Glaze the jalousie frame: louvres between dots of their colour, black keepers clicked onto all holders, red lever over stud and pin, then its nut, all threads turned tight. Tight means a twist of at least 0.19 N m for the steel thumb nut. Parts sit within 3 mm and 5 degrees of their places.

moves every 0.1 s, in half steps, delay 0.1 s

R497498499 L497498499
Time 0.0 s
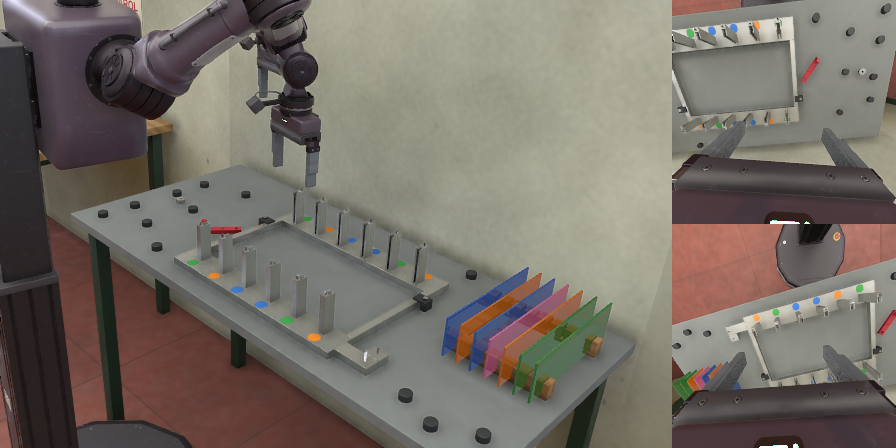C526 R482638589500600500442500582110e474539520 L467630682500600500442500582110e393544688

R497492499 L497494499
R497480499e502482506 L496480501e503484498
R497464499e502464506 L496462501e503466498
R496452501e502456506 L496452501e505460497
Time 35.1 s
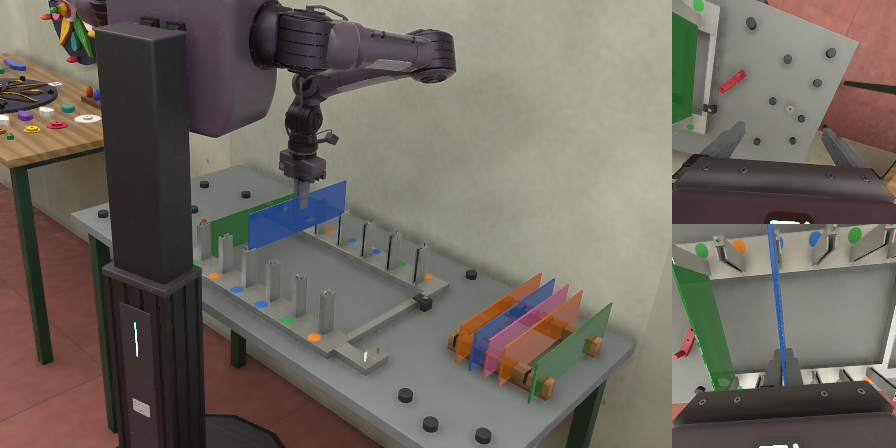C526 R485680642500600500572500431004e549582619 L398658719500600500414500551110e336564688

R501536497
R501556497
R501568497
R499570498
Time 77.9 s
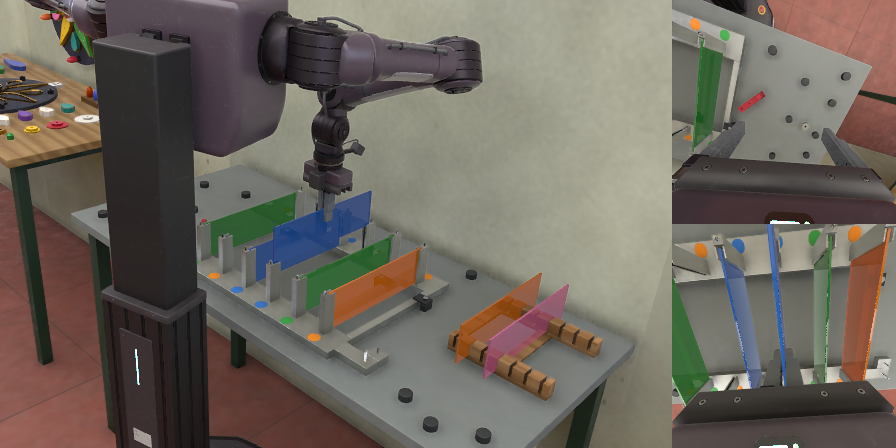C526 R500680628500600500572500430004e557580593 L403658697500600500414500551110e341565666

R501556497
R501570497
R501570497
R501560497
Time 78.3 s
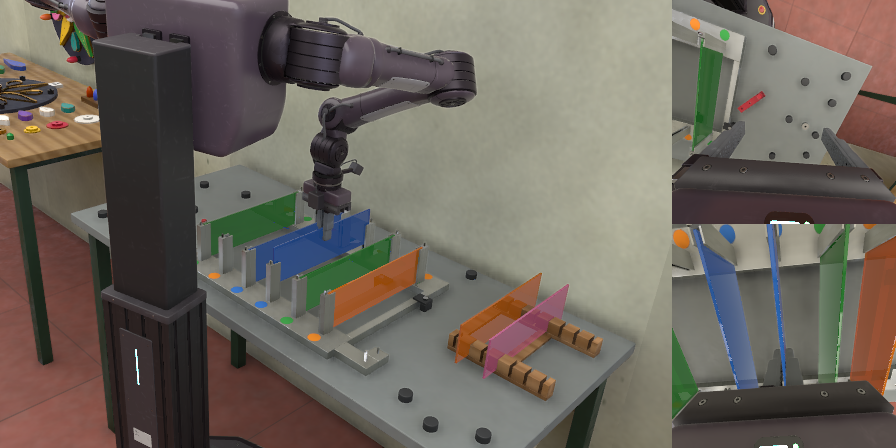C526 R500694628500600500572500430004e555586594 L403658697500600500414500551110e341565666

R501540497
R501518497e494506506
R501504497e496498508
hold
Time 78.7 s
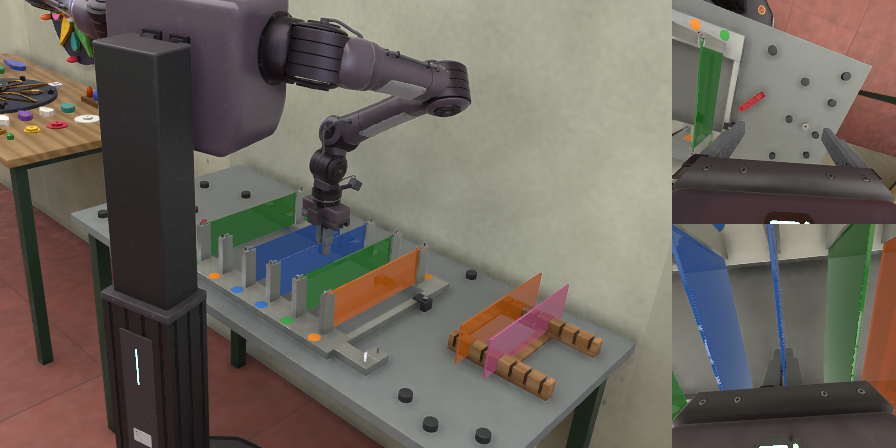C526 R500702628500600500572500430004e553591595 L403658697500600500414500551110e341565666

R501500497
hold
R501502497500500500518
hold
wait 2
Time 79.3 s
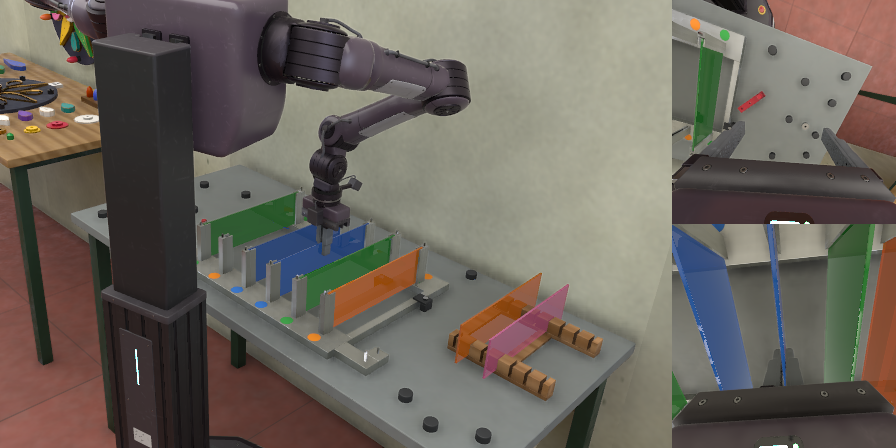C526 R500702628500600500572500430007e553591595 L403658697500600500414500551110e341565666

hold
hold
R501498497
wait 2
R502476499
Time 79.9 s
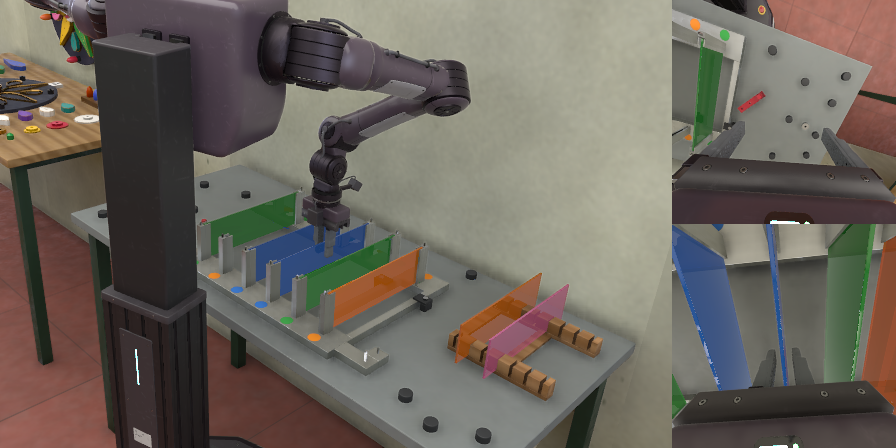C526 R500702628500600500572500430022e553591595 L403658697500600500414500551110e341565666

R502448499
R506424494
R514412488
R538424477
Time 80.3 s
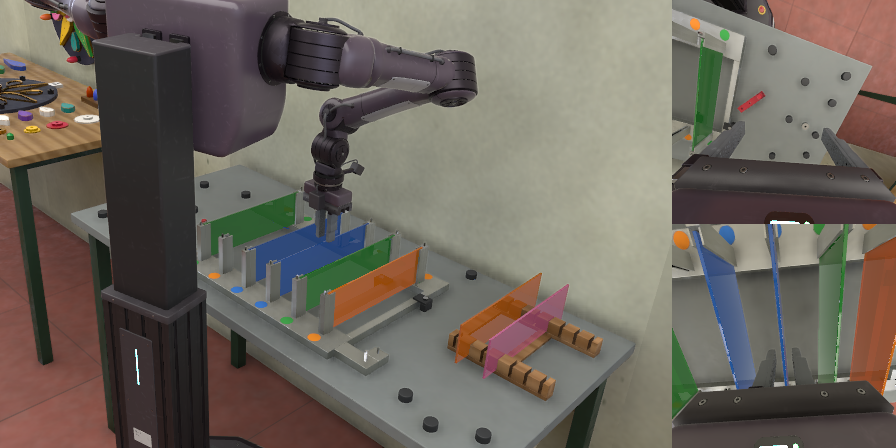C526 R501690627500600500572500430022e556586593 L403658697500600500414500551110e341565666

R562448466
R584468457e537464411
R597478451e531466398
R597480448
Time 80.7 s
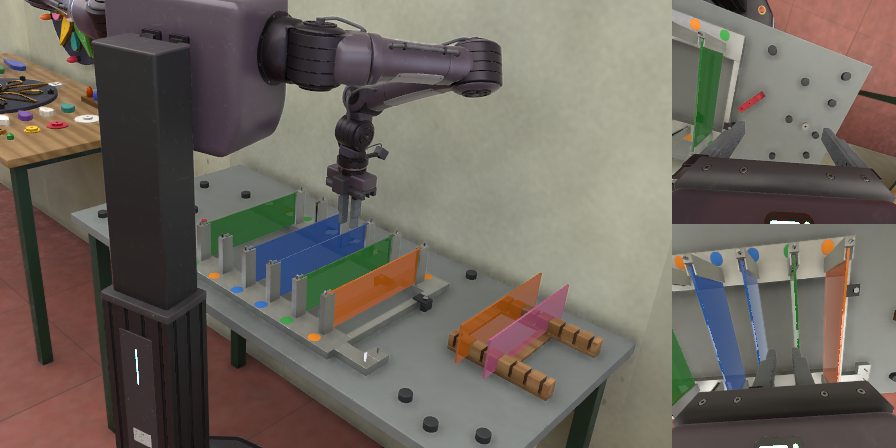C526 R516679620500600500572500430022e564577578 L403658697500600500414500551110e341565666

R597482448
R597482448
R596482449
R597482448
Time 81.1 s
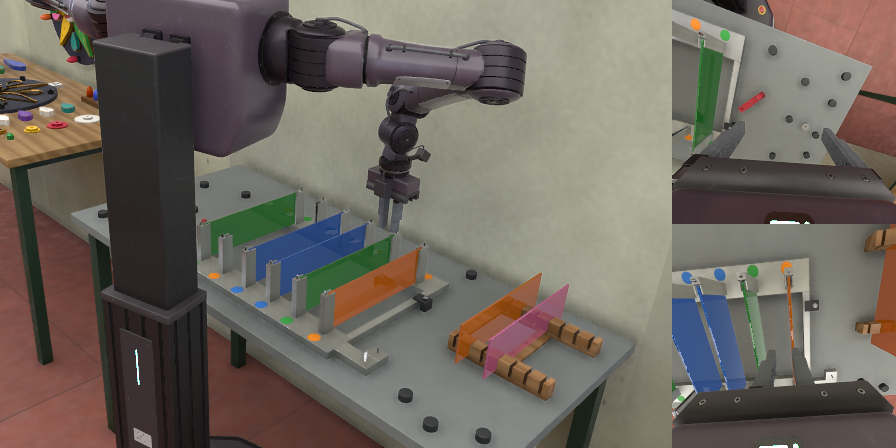C526 R537675609500600500572500430022e567572552 L403658697500600500414500551110e341565666

R598482449
R597482451
R597480451
R597482451
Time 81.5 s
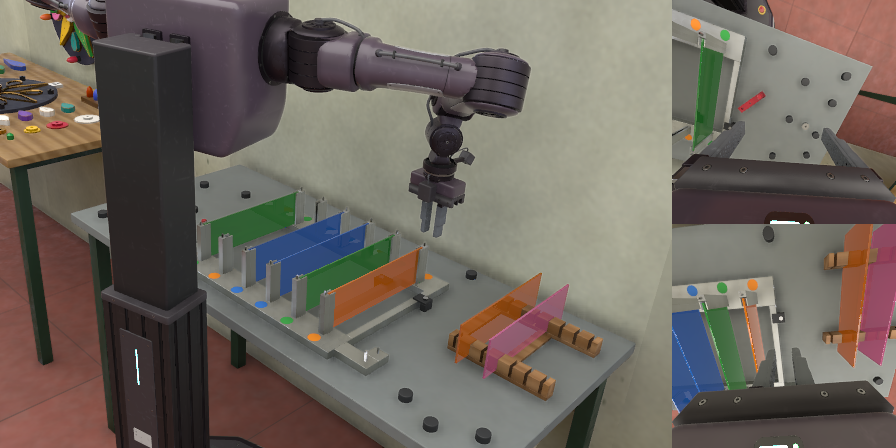C526 R559671598499600500572500430022e562572532 L403658697500600500414500551110e341565666

R597482451
R596480449
R594480450
R586482455
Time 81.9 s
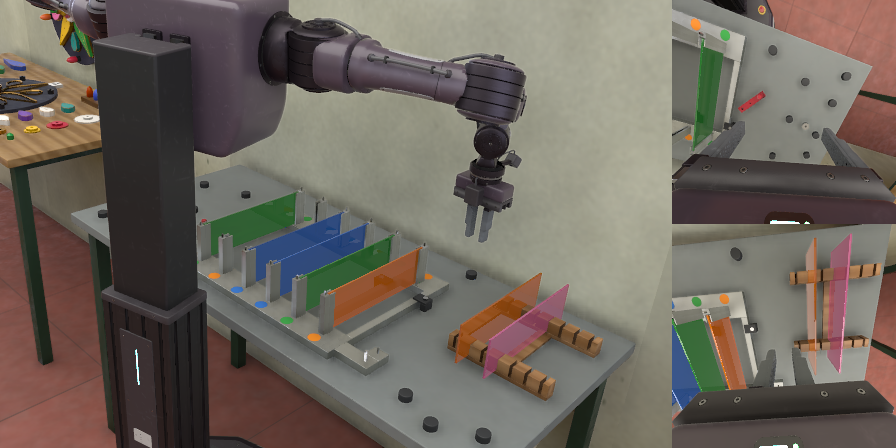C526 R581667587499600500572501430022e558572522 L403658697500600500414500551110e341565666

R571486463
R549490472
R528492484
R512496492
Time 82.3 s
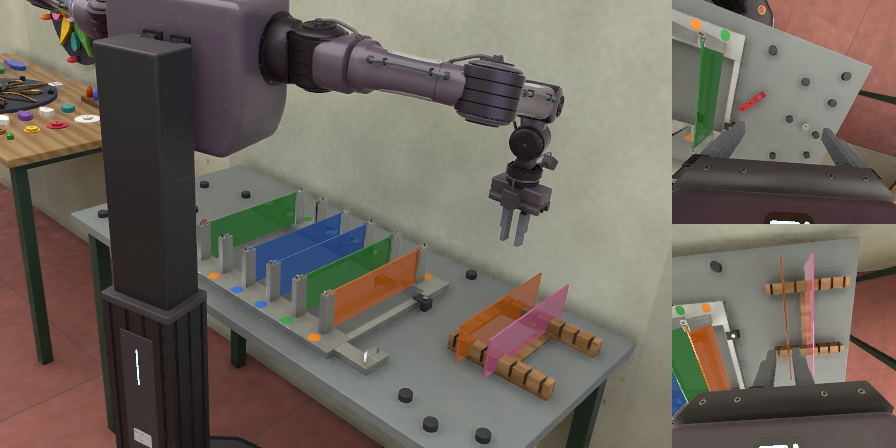C526 R595664579499600500572501430022e557572520 L404658697500600500414500551110e341565666

hold
hold
R497498499
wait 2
R497498499
R496498501
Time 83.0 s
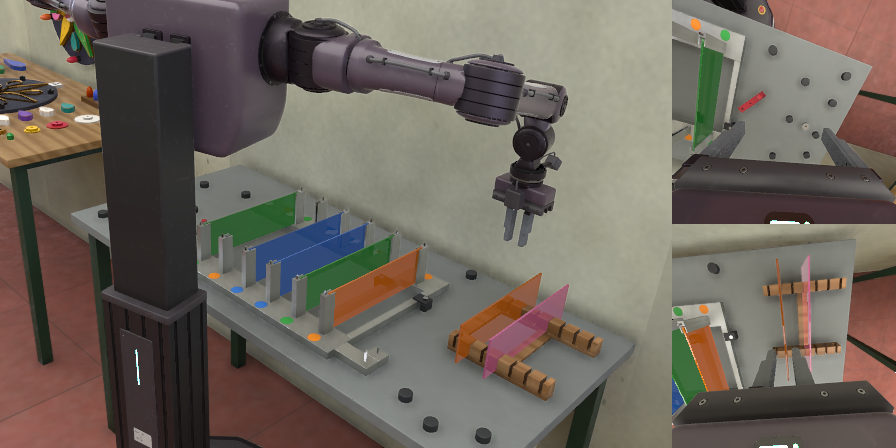C526 R596664579500600500572500430022e557572521 L404658697500600500414500551110e341565666

hold
hold
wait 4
R499520498
R499548498
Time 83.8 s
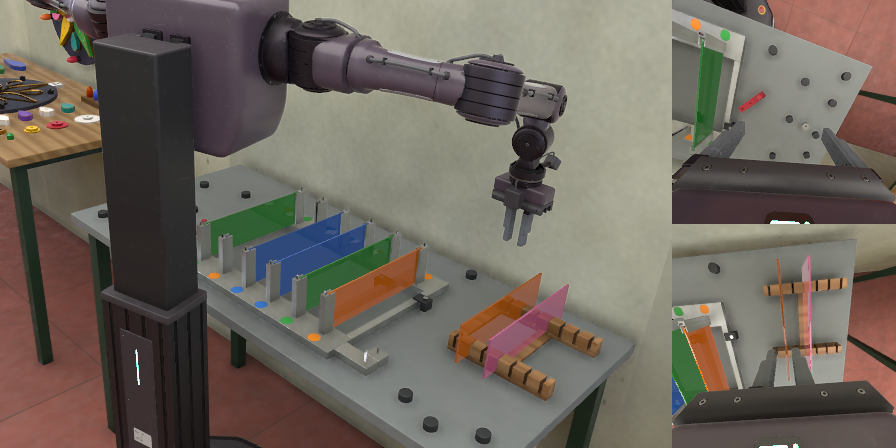C526 R596664579500600500572500430022e557572521 L404658697500600500414500551110e341565666

R499578498
R499598498
R499604498502500499500
R499600498
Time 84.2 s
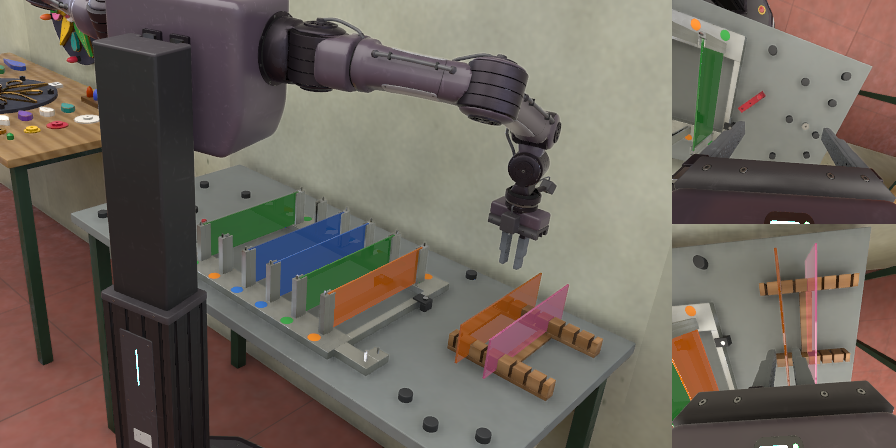C526 R596680579499600499572500430022e560573526 L403658697500600500414500551110e341565666

R496586498
R497568499
R497546499
R499526498
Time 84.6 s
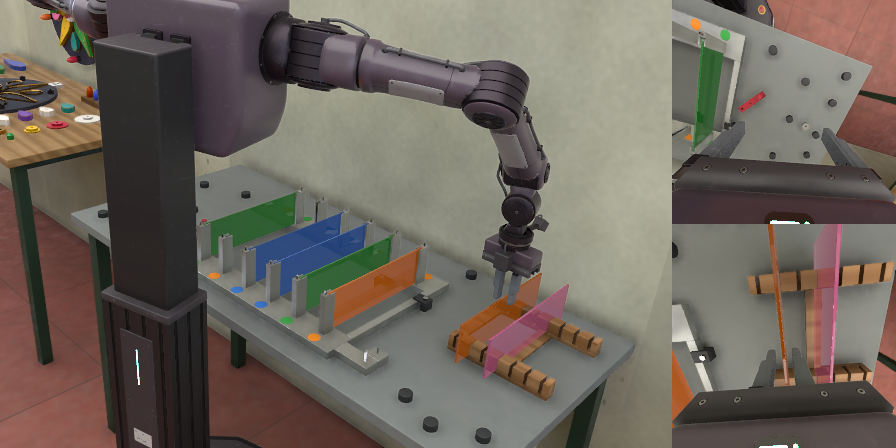C526 R596700579500600500572500430022e564577536 L404658697500600500414500551110e341565666

R499510498
hold
R497498499
R497498499500500500478
hold
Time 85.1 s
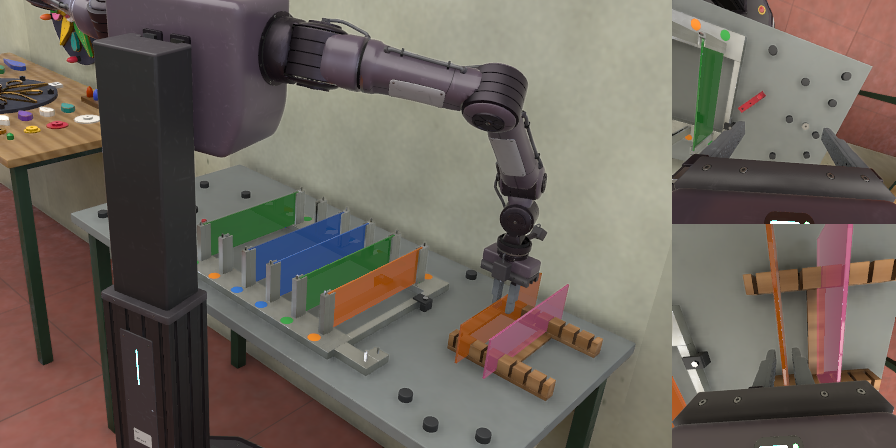C526 R596704579500600500572500430022e564579538 L404658697500600500414500551110e341565666

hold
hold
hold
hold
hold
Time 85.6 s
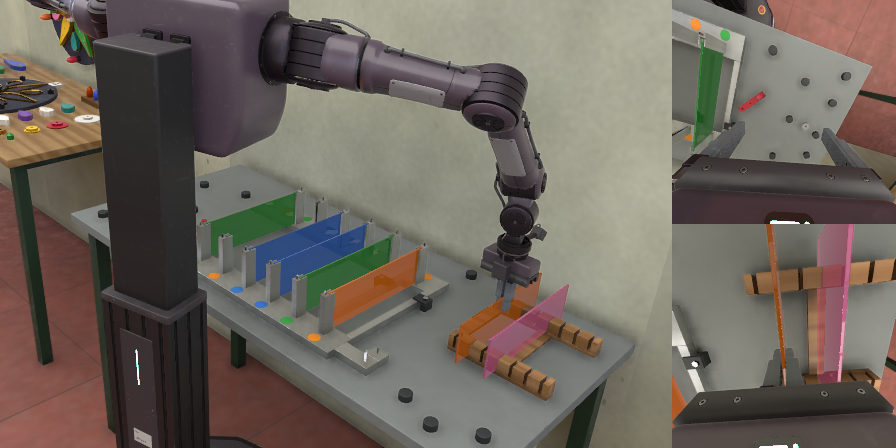C526 R596704579500600500572500430004e564579539 L404658697500600500414500551110e341565666

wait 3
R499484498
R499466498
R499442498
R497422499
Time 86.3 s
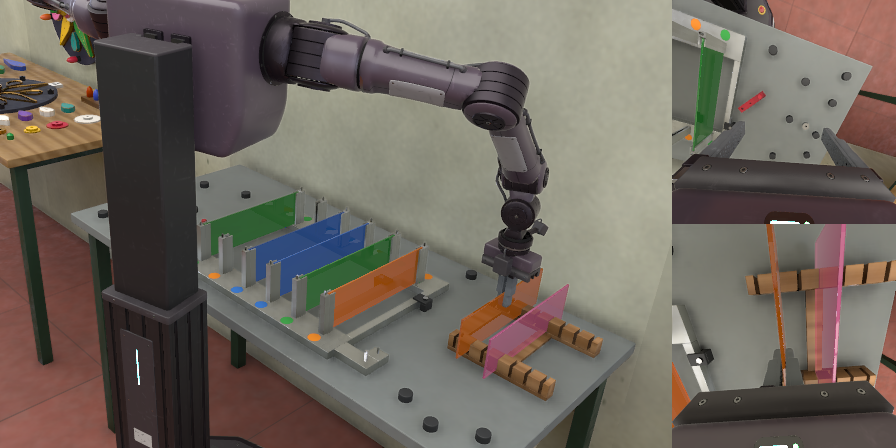C526 R596700579500600500572500431004e564578536 L404658697500600500414500551110e341565666

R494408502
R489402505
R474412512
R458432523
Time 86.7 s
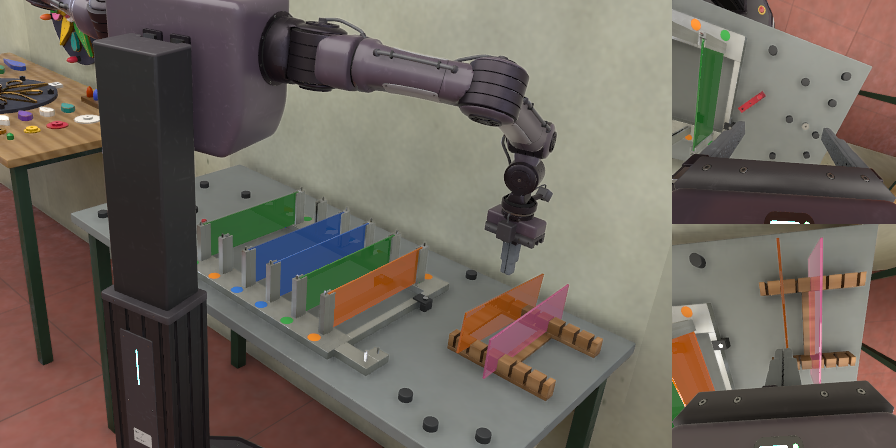C526 R594680580500600501572500430000e560573526 L403658697500600500414500551110e341565666

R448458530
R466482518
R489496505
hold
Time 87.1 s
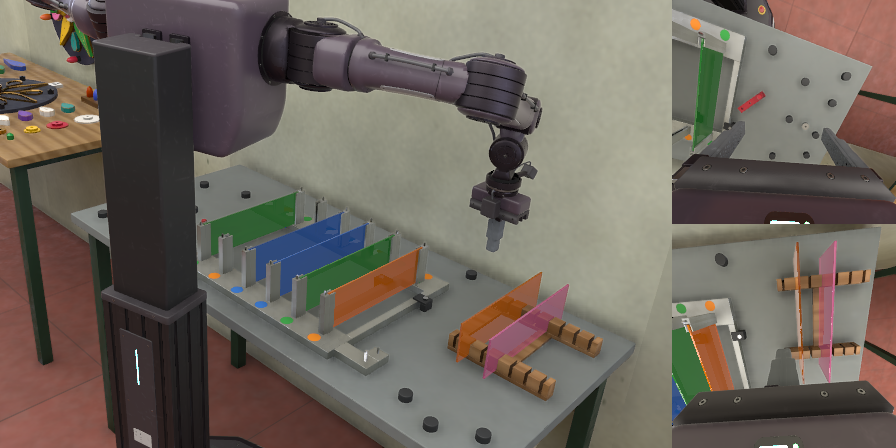C526 R586672584500600500572500430000e559572523 L403658697500600500414500551110e341565666

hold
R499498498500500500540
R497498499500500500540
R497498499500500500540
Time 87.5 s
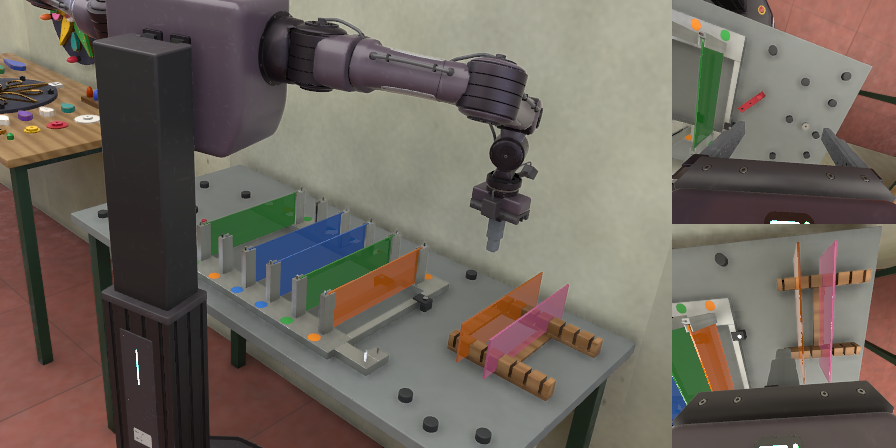C526 R587672584500600500572500430000e559572523 L404658697500600500414500551110e341565666

R499498498500500500540
R499498498500500500540
R499498498500500500540
R499500498500500500540
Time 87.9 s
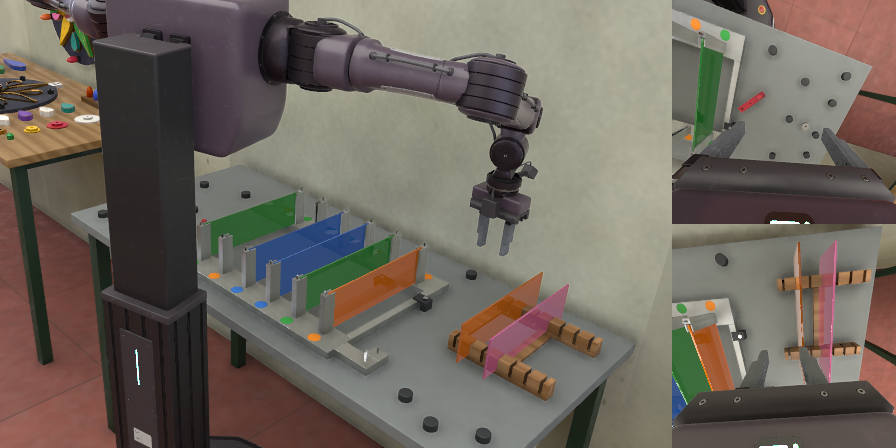C526 R587672585500600500572500430051e559572523 L404658697500600500414500551110e341565666

R499500498502500499540
R496498498502500499538
hold
hold
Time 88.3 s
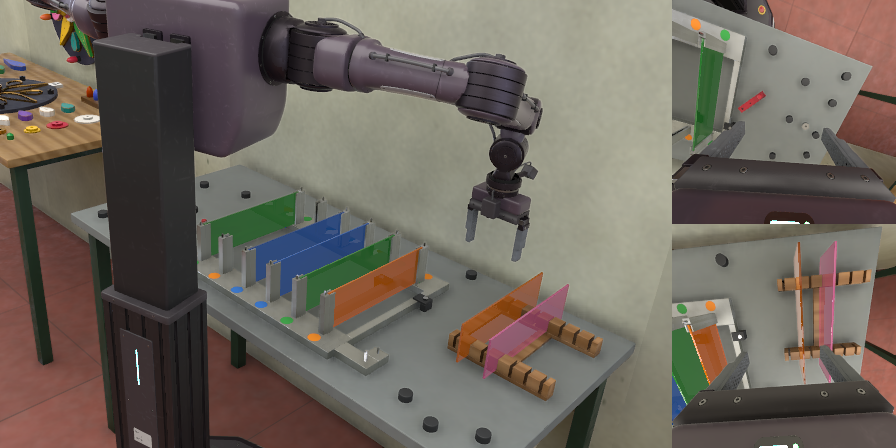C526 R586672584500600501572500430108e558572523 L404658697500600500414500551110e341565666

hold
hold
hold
hold
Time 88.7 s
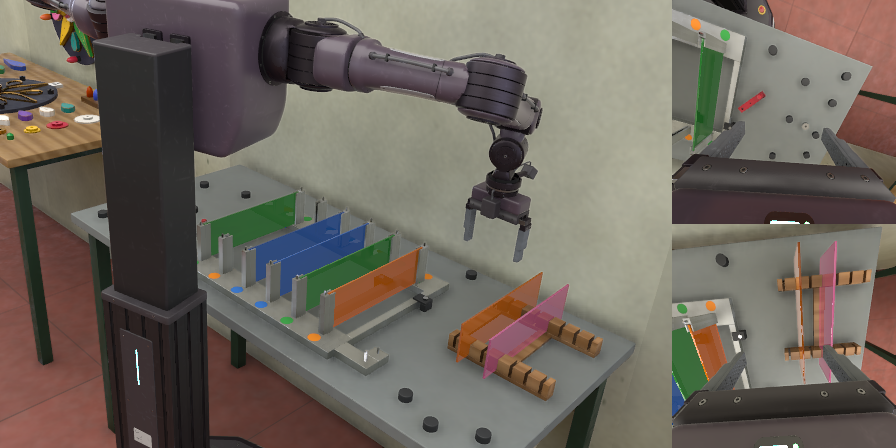C526 R586672584500600501572500430110e558572523 L404658697500600500414500551110e341565666

hold
hold
hold
hold
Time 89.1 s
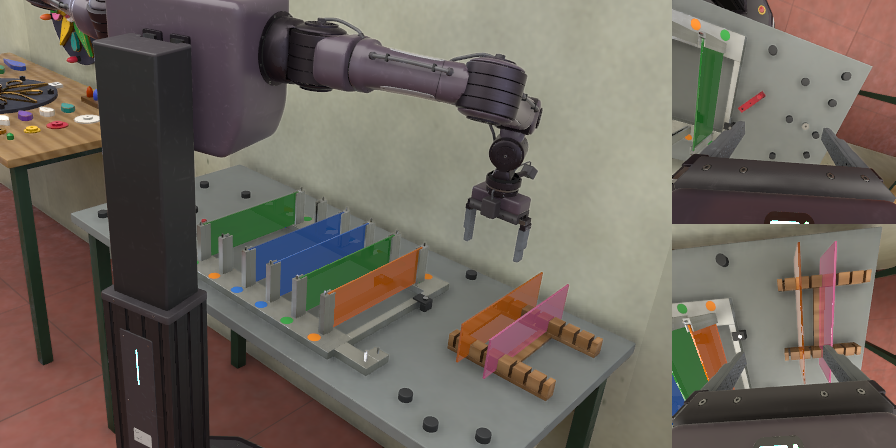C526 R586672584500600501572500430110e558572523 L404658697500600500414500551110e341565666

hold
hold
hold
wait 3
R512488492500500500460
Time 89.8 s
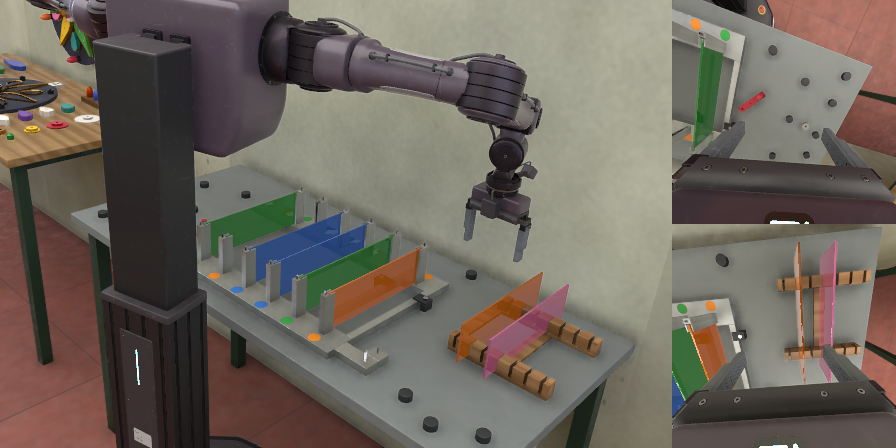C526 R586672584500600501572500430110e558572523 L404658697500600500414500551110e341565666

R523478485500500500460
R532470479500500500460
R535466477
R527472480
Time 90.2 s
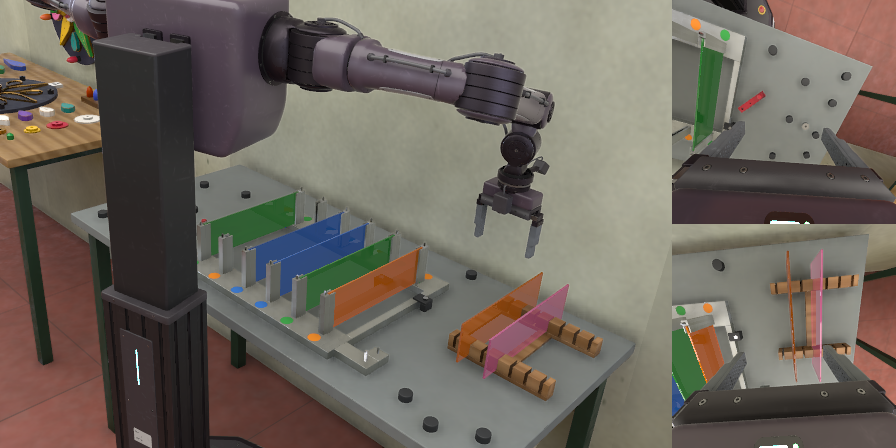C526 R592667581500600501572500431110e558572521 L404658697500600500414500551110e341565666

R517484486497500499500
R508492494
R500496500500500500460
R497498499500500500460
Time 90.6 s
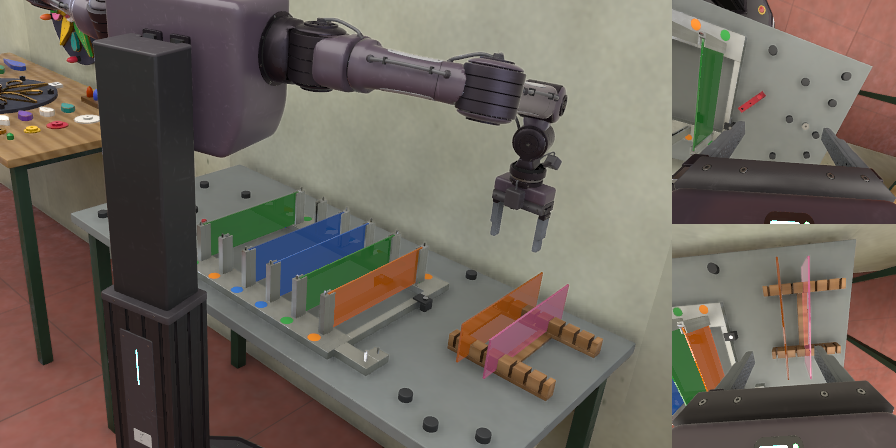C526 R596664579500600500572500430078e557571521 L404658697500600500414500551110e341565666

R496498498500500500460
R496498498500500500465
hold
hold
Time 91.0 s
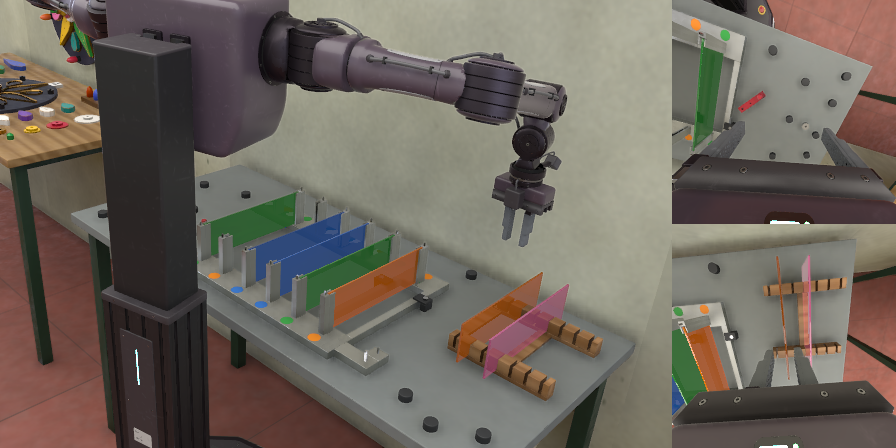C526 R596664579500600500572500430022e557571521 L404658697500600500414500551110e341565666

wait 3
R499498498
hold
hold
R499522498
R500550500
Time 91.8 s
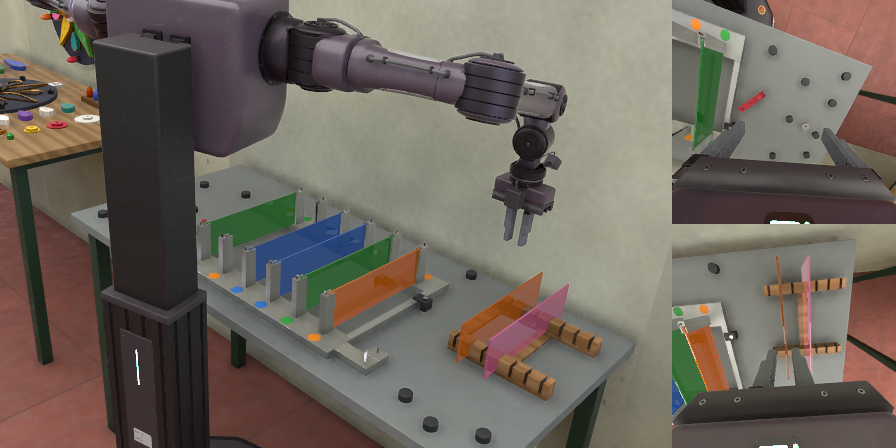C526 R596664579500600500572500430022e557571521 L404658697500600500414500551110e341565666

R501578502
R501596502
R500604500
R500600500
